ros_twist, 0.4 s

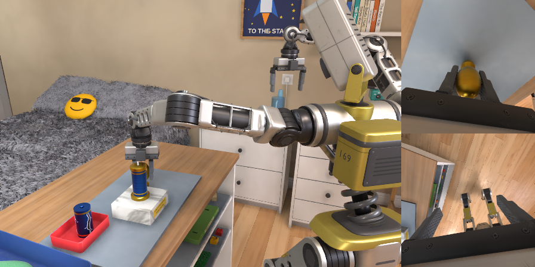R 402 29 326, 0 0 -100, 0 -100 0, 110. L 271 615 63, 0 0 -100, -16 -99 0, 40. Base. Camera -721 622 568, 92 -20 -34, -21 -98 0

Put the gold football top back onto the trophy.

right_twist: {linear: {x: 0.000, y: 0.000, z: 0.000}, angular: {x: 0.00, y: 0.00, z: 0.00}}
right_gripper: {position: 0.110}
left_twist: {linear: {x: -0.042, y: 0.006, z: 0.129}, angular: {x: -0.02, y: 0.00, z: 0.13}}
left_gripper: {position: 0.000}
cmd_vel: {linear: {x: 0.000, y: 0.000}, angular: {z: 0.000}}
